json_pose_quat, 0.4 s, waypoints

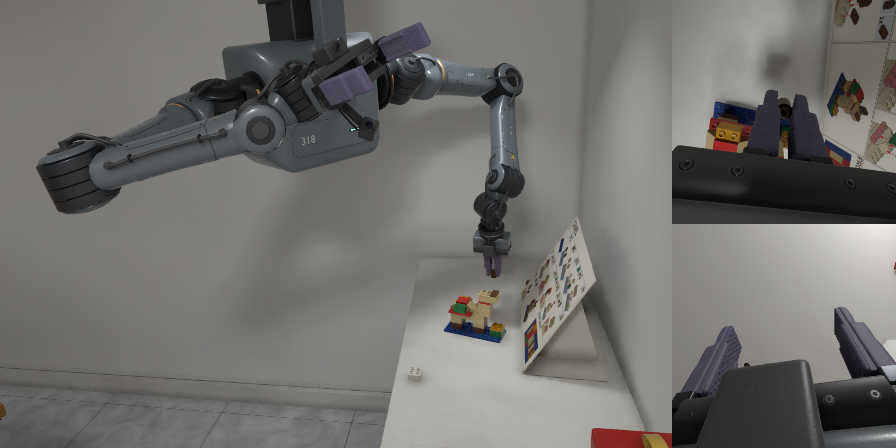R 583 -264 808, 97 -3 23, 6 -93 -36, 94. L 157 456 152, -9 18 -98, 90 44 0, 14. Base. Camera 1076 -701 848, -78 53 -34, 59 80 -10
{"right": {"position": [0.583, -0.264, 0.808], "rotation": [0.138, -0.608, 0.126, -0.771], "gripper": 0.094}, "left": {"position": [0.157, 0.456, 0.152], "rotation": [0.084, -0.527, -0.844, -0.052], "gripper": 0.014}, "base": [0.000, 0.000, 0.000]}

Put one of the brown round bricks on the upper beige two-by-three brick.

{"left": {"position": [0.190, 0.375, 0.172], "rotation": [0.083, -0.555, -0.826, -0.054], "gripper": 0.000}}
